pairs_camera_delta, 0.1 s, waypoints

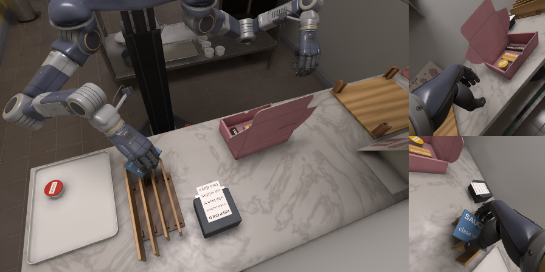R -186 66 680, 0 56 83, 86 43 -29, 69, tips 15 -3 125, 21 81 125, 4 82 125, -13 79 121, -28 78 109. L 369 -264 859, -3 69 73, 1 -73 69, 42, tips 15 -18 124, 21 -75 126, 4 -76 125, -13 -76 122, -27 -78 109. Base. Camera 1567, 3 -55 -83

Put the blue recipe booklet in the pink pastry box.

R: position x=+52 y=-28 z=+20 rotation rx=+0.0 ry=-5.2 rz=-8.5 grip=-14 thumb thumb_x=+0 thumb_y=+17 thumb_z=+1 index index_x=+0 index_y=-10 index_z=-1 middle middle_x=+0 middle_y=-4 middle_z=-1 ring ring_x=+0 ring_y=+0 ring_z=+0 little little_x=+0 little_y=+0 little_z=+0 | L: position x=+0 y=+0 z=+0 rotation rx=+0.3 ry=+0.0 rz=+0.3 grip=-1 thumb thumb_x=+0 thumb_y=-1 thumb_z=+0 index index_x=+0 index_y=-1 index_z=-1 middle middle_x=+0 middle_y=+1 middle_z=+1 ring ring_x=+0 ring_y=-1 ring_z=+0 little little_x=+0 little_y=+0 little_z=+0 | base forward=+0 left=+0 turn_left=+0.0
